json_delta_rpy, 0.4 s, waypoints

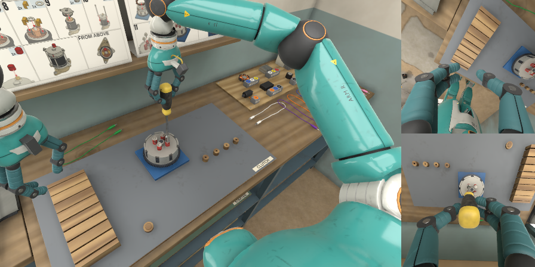R 564 -120 312, -1 0 -100, -11 99 0, 22, tips 0 -19 145, 12 20 146, -12 19 146. L 479 209 292, 0 0 -100, 50 -87 0, 30, tips 0 24 145, 12 -23 147, -12 -23 147. Base. Camera 130 133 692, 50 -47 -73, -60 -79 9

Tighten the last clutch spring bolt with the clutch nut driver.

{"right": {"position": {"x": 0.2, "y": 0.3, "z": 0.0}, "rotation": {"roll": 0.0, "pitch": 0.1, "yaw": 4.3}, "grip": 0.06, "thumb": {"thumb_x": 0.0, "thumb_y": 19.9, "thumb_z": -9.1}, "index": {"index_x": 0.0, "index_y": -15.1, "index_z": -5.4}, "middle": {"middle_x": 0.0, "middle_y": -16.8, "middle_z": -6.5}}, "left": {"position": {"x": -0.4, "y": 0.0, "z": 0.0}, "thumb": {"thumb_x": 0.0, "thumb_y": 0.1, "thumb_z": 0.0}, "index": {"index_x": 0.0, "index_y": 0.6, "index_z": -0.1}}}
